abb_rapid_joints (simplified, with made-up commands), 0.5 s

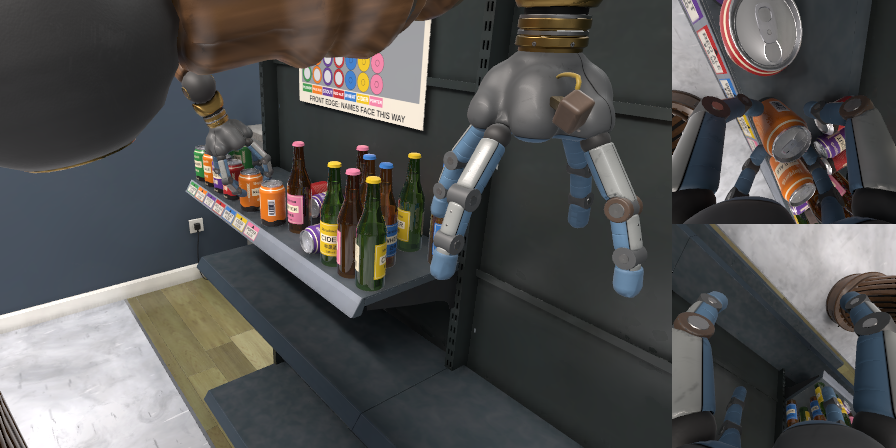R joints 93 90 -78 105 94 -101 -78, 504 -646 298, 0 0 -100, 0 100 0, 195, tips 0 -110 179, 109 0 179, 0 109 179, -109 0 179. L joints 55 112 -128 125 54 -36 -57, 640 292 88, 40 -8 -91, 77 56 29, 83, tips 0 51 179, 52 0 179, 0 -52 179, -51 0 179. Torso joints 512. Base. Camera 81 -921 502, 53 76 -38, 82 -57 1
T_ROB_R: MoveAbsJ [93.3,90.5,-78.4,105.1,93.5,-101.0,-77.8], v10, fine, tool0;
T_ROB_R: g_MoveTo 195.4;
T_ROB_R: Set_thumb [0.0,-109.6,178.9];
T_ROB_R: Set_index [109.4,0.0,179.0];
T_ROB_R: Set_middle [0.0,109.4,179.0];
T_ROB_R: Set_ring [-109.4,0.0,179.0];
T_ROB_L: MoveAbsJ [54.5,111.6,-128.1,125.1,54.3,-36.5,-57.2], v10, fine, tool0;
T_ROB_L: g_MoveTo 83.2;
T_ROB_L: Set_thumb [0.0,50.9,178.8];
T_ROB_L: Set_index [52.2,0.2,178.8];
T_ROB_L: Set_middle [-0.3,-51.9,178.8];
T_ROB_L: Set_ring [-51.4,0.1,179.2];
Set_torso [511.8];
Set_base [0.0,0.0,0.0];

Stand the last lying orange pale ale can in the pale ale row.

T_ROB_R: MoveAbsJ [93.3,90.5,-78.3,105.2,93.6,-101.1,-77.7], v10, fine, tool0;
T_ROB_L: MoveAbsJ [49.9,110.7,-122.9,113.6,93.0,-48.9,-82.8], v100, fine, tool0;
T_ROB_L: g_MoveTo 75.5;
T_ROB_L: Set_thumb [0.0,47.5,178.3];
T_ROB_L: Set_index [46.8,0.2,177.8];
T_ROB_L: Set_middle [-0.3,-47.0,177.8];
T_ROB_L: Set_ring [-46.5,0.1,178.2];
Set_base [0.0,0.2,0.0];
